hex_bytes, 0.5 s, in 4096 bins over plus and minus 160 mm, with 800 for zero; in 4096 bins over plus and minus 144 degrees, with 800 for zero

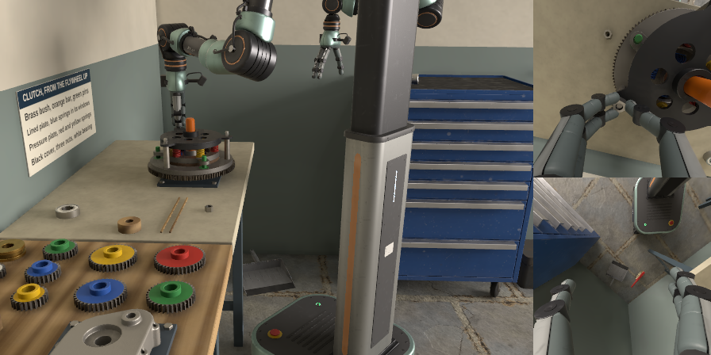R 228 228 1838, 0 100 0, -67 0 -74, 126, tips 0 -75 146, 12 74 147, -12 74 147. L -248 315 1402, -1 100 7, 14 7 -99, 6, tips 0 11 145, 12 -11 146, -12 -11 145. Base. Camera 455, 0 32 95, 100 -1 0

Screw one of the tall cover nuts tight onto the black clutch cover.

8008008008008008000008008008008008008008008008007D47E480780083AB4BFFF8007E17ED8008107F8800800800800800800
